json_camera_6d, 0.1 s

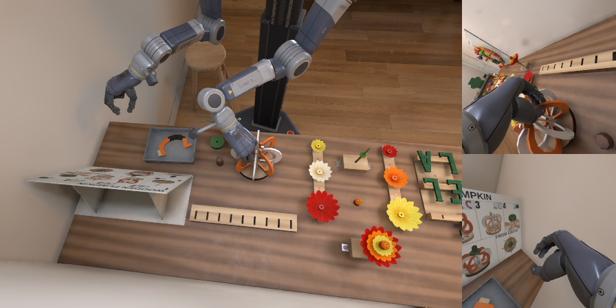R -360 -149 827, -20 65 74, -92 12 -36, 21, tips 16 29 124, 23 65 126, 7 64 125, -10 40 66, -21 40 59. L 44 10 843, 22 39 90, -60 -67 44, 1, tips 15 -39 124, 24 -54 126, 6 -54 125, -10 -43 56, -22 -42 50. Base. Camera 908, -4 -43 -90
{"right": {"position": [-0.360, -0.149, 0.827], "rotation": [0.325, 0.753, -0.572, -0.924, 0.124, -0.362], "gripper": 0.021, "thumb": [0.016, 0.029, 0.124], "index": [0.023, 0.065, 0.126], "middle": [0.007, 0.064, 0.125], "ring": [-0.010, 0.040, 0.066], "little": [-0.021, 0.040, 0.059]}, "left": {"position": [0.044, 0.010, 0.843], "rotation": [-0.771, 0.632, -0.083, -0.598, -0.672, 0.436], "gripper": 0.001, "thumb": [0.015, -0.039, 0.124], "index": [0.024, -0.054, 0.126], "middle": [0.006, -0.054, 0.125], "ring": [-0.010, -0.043, 0.056], "little": [-0.022, -0.042, 0.050]}, "base": [0.000, 0.000, 0.000]}

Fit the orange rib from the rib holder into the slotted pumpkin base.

{"right": {"position": [-0.360, -0.149, 0.827], "rotation": [0.326, 0.753, -0.572, -0.924, 0.124, -0.363], "gripper": 0.021, "thumb": [0.015, 0.028, 0.125], "index": [0.024, 0.065, 0.126], "middle": [0.007, 0.065, 0.125], "ring": [-0.010, 0.040, 0.066], "little": [-0.022, 0.040, 0.059]}, "left": {"position": [0.044, 0.012, 0.846], "rotation": [-0.771, 0.632, -0.084, -0.598, -0.672, 0.436], "gripper": 0.000, "thumb": [0.017, -0.056, 0.116], "index": [0.022, -0.044, 0.122], "middle": [0.006, -0.045, 0.121], "ring": [-0.010, -0.043, 0.056], "little": [-0.022, -0.042, 0.050]}, "base": [0.000, 0.000, 0.000]}
